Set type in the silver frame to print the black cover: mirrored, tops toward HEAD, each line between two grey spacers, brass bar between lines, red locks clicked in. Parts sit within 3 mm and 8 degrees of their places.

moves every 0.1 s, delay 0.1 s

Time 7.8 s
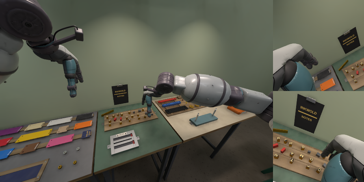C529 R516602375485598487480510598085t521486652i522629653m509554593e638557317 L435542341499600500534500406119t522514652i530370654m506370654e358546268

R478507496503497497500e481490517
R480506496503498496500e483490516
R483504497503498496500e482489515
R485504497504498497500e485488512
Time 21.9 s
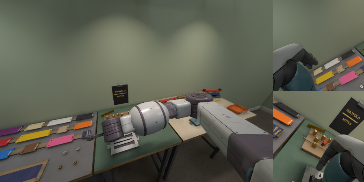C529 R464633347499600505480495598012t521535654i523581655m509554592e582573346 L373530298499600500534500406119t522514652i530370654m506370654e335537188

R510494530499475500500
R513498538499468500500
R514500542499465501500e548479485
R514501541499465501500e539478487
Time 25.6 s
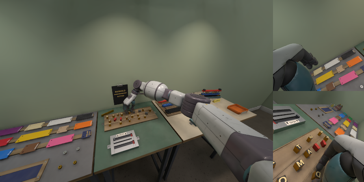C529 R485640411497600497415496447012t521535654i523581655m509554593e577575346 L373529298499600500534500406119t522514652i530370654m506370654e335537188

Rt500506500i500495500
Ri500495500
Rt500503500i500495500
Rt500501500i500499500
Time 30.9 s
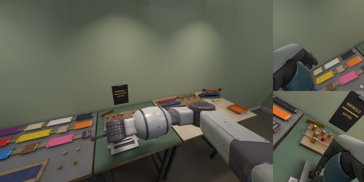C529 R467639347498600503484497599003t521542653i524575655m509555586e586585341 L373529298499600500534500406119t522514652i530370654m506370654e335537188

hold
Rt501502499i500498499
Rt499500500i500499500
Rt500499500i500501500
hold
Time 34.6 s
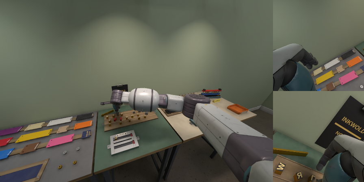C529 R461633404498600504486496599012t521535653i523581655m509554592e578576346 L373529298499600500534500406119t522514652i530370654m506370654e335537189

R500505499
R500509499
R500511500
R500511500
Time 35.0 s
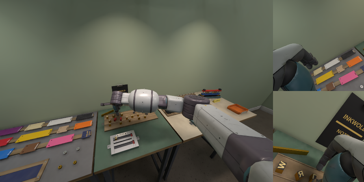C529 R461635403498600504487496599012t521535653i523581655m509554592e578577346 L373529298499600500534500406119t522514652i530370654m506370654e335537189

R499510500
R499508500
R500505500
hold
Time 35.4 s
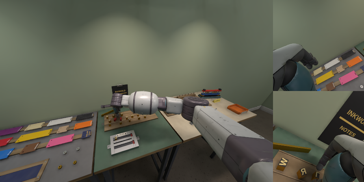C529 R461639404498600504487496599012t521535653i523581655m509554592e577579345 L373529298499600500534500406119t522514652i530370654m506370654e335537189

hold
R500500500499501500500
hold
R499500500500500500500
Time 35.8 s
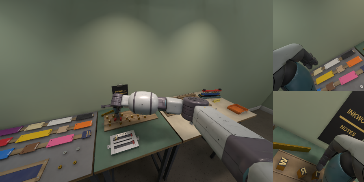C529 R461640404498600504487496599012t521535653i523581655m509554592e577580345 L373529298499600500534500406119t522514652i530370654m506370654e335537189

Rt500501500i500499500
Rt500504500i500496500
hold
Rt500504500i501496500
Rt500503500i501496500
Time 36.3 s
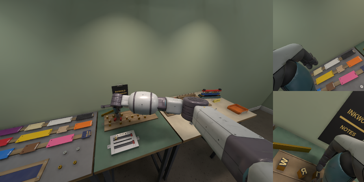C529 R460640404498600504488496599008t522538653i523578655m509554592e577580345 L373529298499600500534500406119t522514652i530370654m506370654e335537189

Rt500503500i501496500
Rt500503500i500496500
Rt500501500i500499500
Ri500499499m500500498
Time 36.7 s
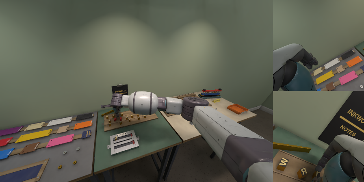C529 R460639404498600504487496599004t522540653i524575655m509554592e577580345 L373529298499600500534500406119t522514652i530370654m506370654e335537189

R500496500m500500497
R501491500t500503499i500497499m500500497e501493502
R500482499500499500500m500500498e503489503
R500478497500497500500m500500498e505488502
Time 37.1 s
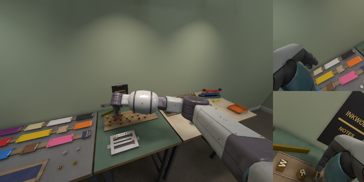C529 R461638403498600504488496599004t522540653i524575655m509555590e577578345 L373529298499600500534500406119t522514652i530370654m506370654e335537188

R501480494499490500500e511489500
R503486490499483499500e519490498
R504494483499472499500e527492496
R504498479498464499500e532491494
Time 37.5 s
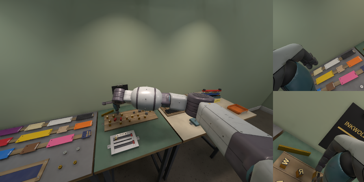C529 R461630400499600503469497595004t522540653i524575655m509555588e582574346 L373529298499600500534500406119t522514652i530370654m506370654e335537189

R505500476498460500500e531489493
R504499475498458500500e526482495
R504500475498458499500e519483497
R504500476498460499500e512489498
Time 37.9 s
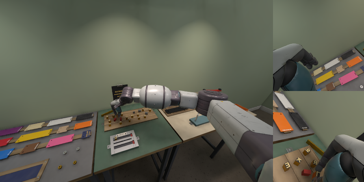C529 R462630391500600502427499568004t521540653i524575655m509555588e593569343 L373529298499600500534500406119t522514652i530370654m506370654e335537188

R504501476498461499500e506496499
R504500477498460499500
R504500476498459499500
R503499475498459498500e488504503
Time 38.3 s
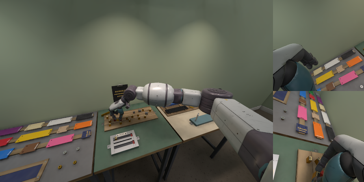C529 R464630380502600501401501511004t521540653i524575655m509555588e596566343 L373529298499600500534500406119t522514652i530370654m506370654e335537189

R504500473499457498500e483500506
R504500472499454498500e478500507
R504501469500450498500e472504508
R504499468500447498500e467503508
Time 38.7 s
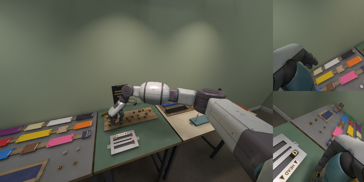C529 R466630369502600503414504450004t521540653i524575655m509555588e591567345 L373529298499600500534500406119t522514652i530370654m506370654e335537189

R505501467501446498500e464501509
R505500467501447498500e464499508
R505502469501451498500e467499507
R505503474501458498500e472499505
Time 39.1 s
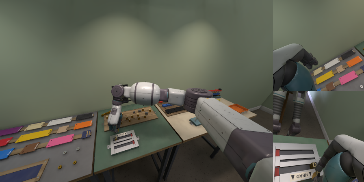C529 R468630355499600508472507404004t521540653i524575655m509555588e579568348 L373529298499600500534500406119t522514652i530370654m506370654e335537189

R504505480501467498500e478500503
R503505486500477498500e484500502
R502505492500487498500
R501504497500494499500
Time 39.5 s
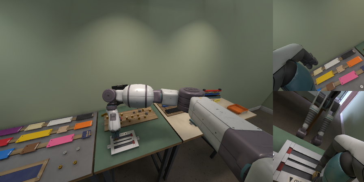C529 R469631348496600508512509401004t521540653i524575655m509555588e570568349 L373529298499600500534500406119t522514652i530370654m506370654e335537189

hold
hold
R500501499
R501505499
R502509500501501500500
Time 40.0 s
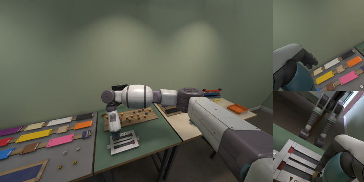C529 R469632347497600508518509402004t521540653i524575655m509555588e569568349 L373529298499600500534500406119t522514652i530370654m506370654e335537188

R502510500
R501508500
R500505500501500500500
R500504499
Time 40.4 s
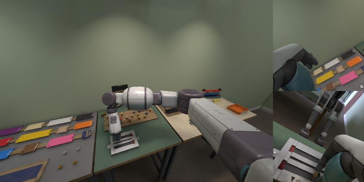C529 R470636347497600509517509402004t521540653i524575655m509555588e570570349 L373529298499600500534500406119t522514652i530370654m506370654e335537188

R500503498500500500500
R501503498499500499500
R500502501496500499500
R499503502493500498500
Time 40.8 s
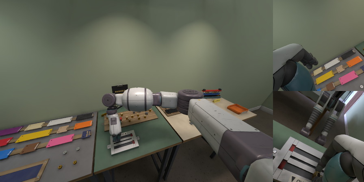C529 R470638347497600509517510402004t521540653i524574655m509555588e569570349 L373529298499600500534500406119t522514652i530370654m506370654e335537189

R499504504491500497500
R498504504491500497500
R497502502e491501501
R498501500
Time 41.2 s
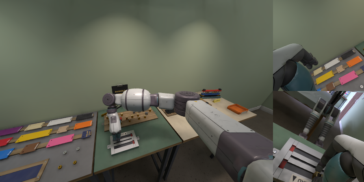C529 R470639347500600499517499401004t521540653i524574655m509555588e566573349 L373529298499600500534500406119t522514652i530370654m506370654e335537188

R498501499
R498501499
hold
hold
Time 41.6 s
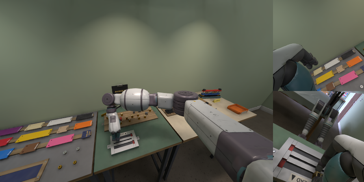C529 R469639347501600497517496401004t522540653i524574655m509555588e564572349 L373529298499600500534500406119t522514652i530370654m506370654e335537189

hold
Rt499501500i500499500
Rt500501500i500499500
Rt500499500i500501500
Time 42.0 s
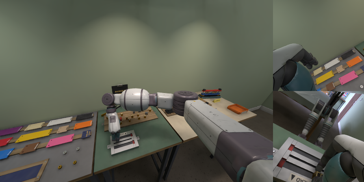C529 R469639347501600497517496401004t522540653i524575655m509555588e564572349 L373529298499600500534500406119t522514652i530370654m506370654e335537189

hold
Rt500498500i500501500
Rt500498500i500502500
Rt500495500i500504500
Rt500494500
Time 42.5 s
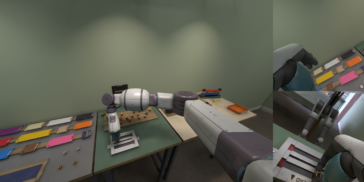C529 R469639347501600497517497401006t522539653i524577655m509555588e564572349 L373529298499600500534500406119t522514652i530370654m506370654e335537189

hold
Rt500495501
R500499500
R500495500
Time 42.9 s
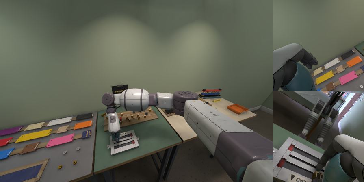C529 R469639347501600497517497401012t522535653i524580655m509555588e564573349 L373529298499600500534500406119t522514652i530370654m506370654e335537189

R500488501t500499500
R501481502t500502500m500500502
R503480506500501500500i499501500m500500503
R507484512500503500500
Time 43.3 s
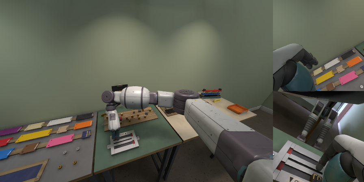C529 R469633348501600497517497401013t522534653i524580655m509554589e565571349 L373529298499600500534500406119t522514652i530370654m506370654e335537189

R513490521499504500500m500500503e510490501
R519496530499506500500
R523499536500507500500t499500500
R525501538500507500500
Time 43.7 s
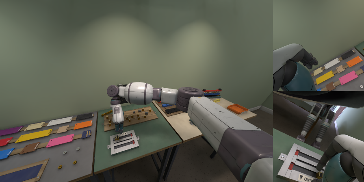C529 R474629356500600496511496401012t522535653i523581655m509554592e569567350 L373529298499600500534500406119t522514652i530370654m506370654e335537189

R525500540500507500500e513495499
R524501540500508500500e511494499
R525500541501508500500
R525500540501508499500
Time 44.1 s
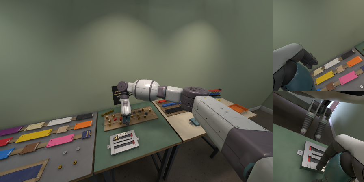C529 R486630374500600495499495400012t521535653i523581655m509554592e575566349 L373529298499600500534500406119t522514652i530370654m506370654e335537189

R525500540500507499500
R525501540500507500500e501496501
R523503539501507500500e499495501
R521504536501507500500
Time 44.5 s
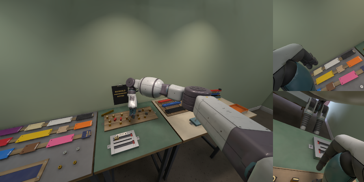C529 R495630389499600494489494401012t521535653i523581655m509554592e576565349 L373529298499600500534500406119t522514652i530370654m506370654e335537188

R517504529501506500500
R513506520501504499500
R507505512501502499500
R503503505
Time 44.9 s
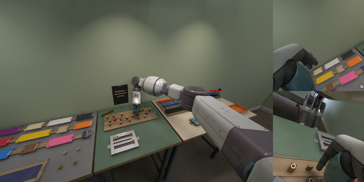C529 R503632401499600495481495402012t521535653i523581655m509554592e575566349 L373529298499600500534500406119t522514652i530370654m506370654e335537188

R500501501
hold
hold
hold
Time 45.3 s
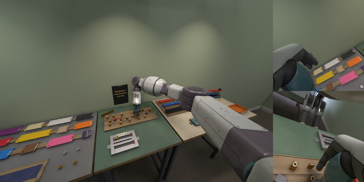C529 R504633403499600495480495402012t521535653i523581655m509554592e574566349 L373529298499600500534500406119t522514652i530370654m506370654e335537189

R500503500
R500506500501501500500
R500510500
R501511500
R500512500
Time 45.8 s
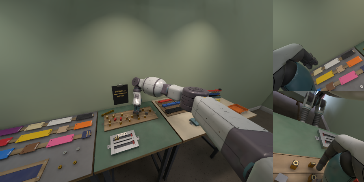C529 R504635403499600496479496402012t521535653i523581655m509554592e574567349 L373529298499600500534500406119t522514652i530370654m506370654e335537189

R500510500
R500508500
R500505500e500499500
hold
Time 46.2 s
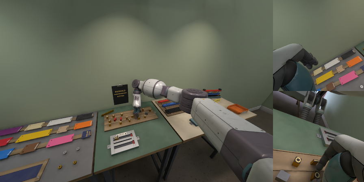C529 R504639402499600496479496402012t521535653i523581655m509554592e574569349 L373529298499600500534500406119t522514652i530370654m506370654e335537188

hold
hold
hold
Rt500504500i500496500
Rt500505500i501495500
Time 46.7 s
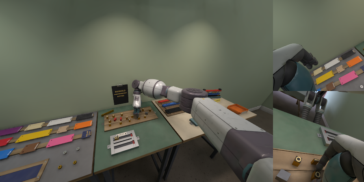C529 R504640402499600496479496402012t521535653i523581655m509554592e573568349 L373529298499600500534500406119t522514652i530370654m506370654e335537189

Rt500505500i501494500
Rt500505500i501494500
Rt500504500i500495500
Rt500501499i500498499
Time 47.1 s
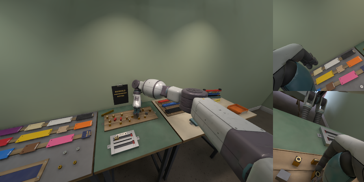C529 R504640402499600496479496402004t521540654i524575655m509554593e574568349 L373529298499600500534500406119t522514652i530370654m506370654e335537189

Rt500503499i500497499m500500498
Rm500500496
R500498501t501506499i501495499
R500493500m500500496
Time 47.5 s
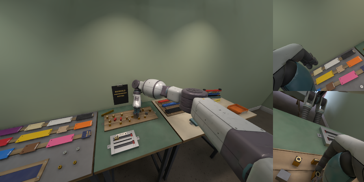C529 R504640402499600496479496402004t521540653i524574655m509555590e574568349 L373529298499600500534500406119t522514652i530370654m506370654e335537188

R500486500500501500500
R500480499500502500500
R498479495500506500500
R495483489501513500500e522493497
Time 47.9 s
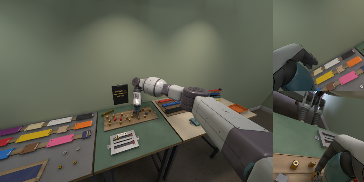C529 R504633402499600496477496403003t522541653i524574655m509555587e575566349 L373529298499600500534500406119t522514652i530370654m506370654e335537188

R491490483501524500500e534497493
R488496477501534500500t500504499m500500499e546501488
R485500471502542500500e555504483
R483500467502547500500e559501479
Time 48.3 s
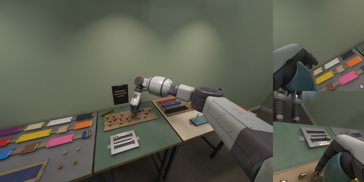C529 R500630395500600499442499419003t521541653i524574655m509555586e588565346 L373529298499600500534500406119t522514652i530370654m506370654e335537188

R483499467502547500500e553496479
R484499470501543500500e543488482
R484499473501539501500e534485485
R486500475501535501500e526486488
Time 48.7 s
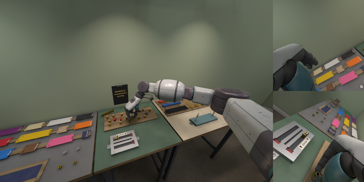C529 R492630383503600501405503470003t521541653i524574655m509555586e608563338 L373529298499600500534500406119t522514652i530370654m506370654e335537189

R488501478501532501500
R489500480500530500500
R489500480500529499500
R488500480500529499500e504508497
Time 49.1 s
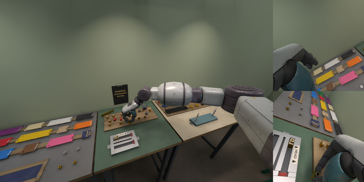C529 R487630373504600499401504515003t521541653i524574655m509555586e616558334 L373529298499600500534500406119t522514652i530370654m506370654e335537189

R487500479500530499500e500523497
R488501479500530499500e495534498
R487500479501532499500e488532501
R487501478500535499500
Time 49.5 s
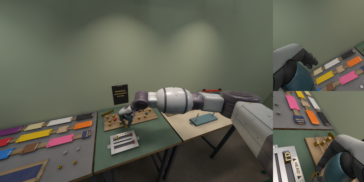C529 R482630365505600496417506555003t521541653i524574655m509555586e615565334 L373529298499600500534500406119t522514652i530370654m506370654e335537188

R485499477500536499500
R486503476500537498500
R486505476500537498500e457518515
R488505480499530498500e461515513
